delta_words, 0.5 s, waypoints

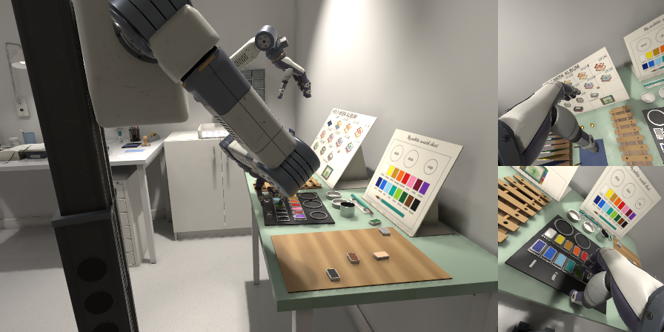R 62 367 857, 3 100 1, 100 -3 -2, 25, tips 15 19 124, 15 74 125, 7 44 74, -10 40 66, -21 40 59. L 167 50 1105, 0 100 0, -94 0 -34, 96, tips 15 12 123, 21 -106 124, 4 -106 125, -13 -107 122, -28 -104 102. Base. Camera 398, -1 28 96, 100 3 0

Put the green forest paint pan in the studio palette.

R right 19 up 29 near 10 tipnear 1 tipleft 2 open 1t500499500i501501501m500500500r500500499l500500499 L right 2 down 1 away 1 tipaway 0 B500500500
